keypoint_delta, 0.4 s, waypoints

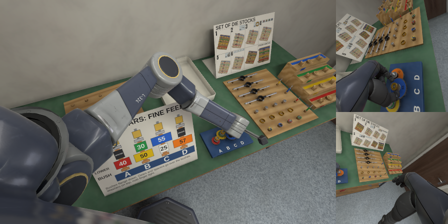R 525 289 134, 0 100 0, 40 0 92, 96, tips 15 -12 123, 21 106 124, 4 106 125, -13 107 122, -28 104 102. L 296 675 350, 0 100 0, -59 0 -81, 15, tips 15 -26 124, 15 -67 126, 7 -44 66, -9 -40 60, -22 -41 54. Base. Head 24 56. Camera 740, 0 83 56, 100 0 0

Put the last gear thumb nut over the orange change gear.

R499500500500500500500499500 L491460517t500499500i500500500m499501508r500499503l501502504 B500500500
